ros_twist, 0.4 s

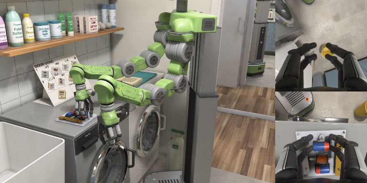R 587 70 890, -14 11 -98, 49 87 3, 41, tips 18 -29 147, 18 29 146, -18 29 147, -18 -29 147. L 451 514 949, -5 6 -100, -55 83 8, 24, tips 18 20 147, 18 -20 147, -18 -20 146, -18 20 146. Base. Camera 443 1611 1573, -10 -94 -34, -99 10 0

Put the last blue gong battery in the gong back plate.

right_twist: {linear: {x: -0.001, y: 0.000, z: -0.010}, angular: {x: -0.05, y: 0.03, z: 0.00}}
right_gripper: {position: 0.041}
right_thumb: {thumb_x: 0.000, thumb_y: 0.000, thumb_z: 0.000}
right_index: {index_x: 0.000, index_y: 0.000, index_z: 0.000}
right_middle: {middle_x: 0.000, middle_y: -0.003, middle_z: 0.000}
right_ring: {ring_x: 0.000, ring_y: 0.000, ring_z: 0.000}
left_twist: {linear: {x: 0.000, y: 0.000, z: 0.000}, angular: {x: 0.00, y: 0.00, z: 0.00}}
left_gripper: {position: 0.023}
left_thumb: {thumb_x: 0.000, thumb_y: 0.000, thumb_z: 0.000}
left_index: {index_x: 0.000, index_y: 0.000, index_z: 0.000}
left_middle: {middle_x: 0.000, middle_y: 0.000, middle_z: 0.000}
left_ring: {ring_x: 0.000, ring_y: 0.000, ring_z: 0.000}
cmd_vel: {linear: {x: 0.000, y: 0.000}, angular: {z: 0.000}}
